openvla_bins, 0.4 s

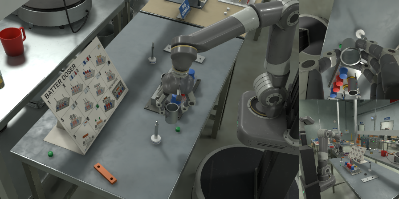R 91 33 1442, -8 72 69, -99 -12 0, 45, tips 0 -31 176, 30 23 176, 0 36 179, -30 22 176. Base. Camera 2017, 3 -72 -69

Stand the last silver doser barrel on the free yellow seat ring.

133 59 166 127 130 132 50 128 128 128 128 128 128 128 128 128 128 128 128 128 128 128
